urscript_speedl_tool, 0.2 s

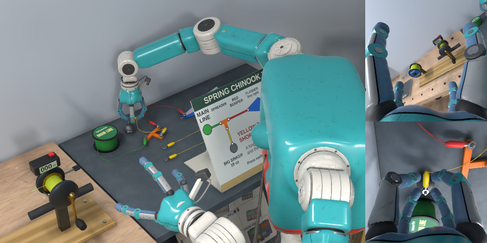R -206 1204 1759, 0 100 0, 10 1 -100, 26, tips 0 -20 123, 20 0 123, 0 20 123, -20 0 123. L -89 827 941, -64 7 76, 76 -5 64, 126, tips 0 73 123, 73 0 123, 0 -73 123, -73 0 123. Base. Camera 1258, -1 57 82, 100 3 0

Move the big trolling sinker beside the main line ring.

speedl(in_tool([-0.002, 0.004, 0.033, 0.00, 0.00, 0.00]), a=5) # right
rq_move(202) # right
set_thumb([0.000, 0.000, 0.000]) # right
set_index([0.000, 0.000, 0.000]) # right
set_middle([0.000, 0.000, 0.000]) # right
set_ring([0.000, 0.000, 0.000]) # right
speedl(in_tool([0.000, 0.000, 0.000, 0.00, 0.00, 0.00]), a=5) # left
rq_move(0) # left
set_thumb([0.000, 0.000, 0.000]) # left
set_index([0.000, 0.000, 0.000]) # left
set_middle([0.000, 0.000, 0.000]) # left
set_ring([0.000, 0.000, 0.000]) # left
set_base([0.000, 0.000, 0.00])
